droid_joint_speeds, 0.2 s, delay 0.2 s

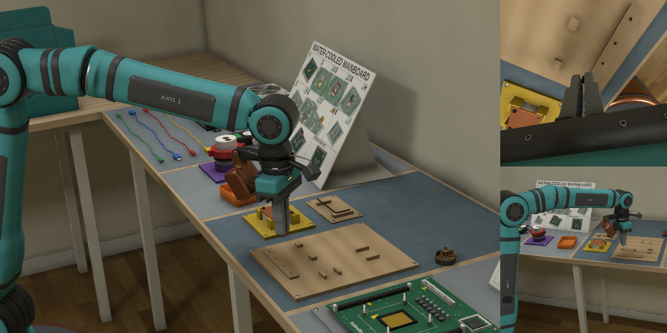R joints -24 10 96 0 74 -165, 691 278 60, 0 0 -100, 16 -99 0, 5. Camera 1596 -920 763, -59 73 -35, 79 60 -8

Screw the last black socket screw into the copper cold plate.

[-0.33, -0.07, 0.10, -0.04, -0.02, 0.08, 1.00]
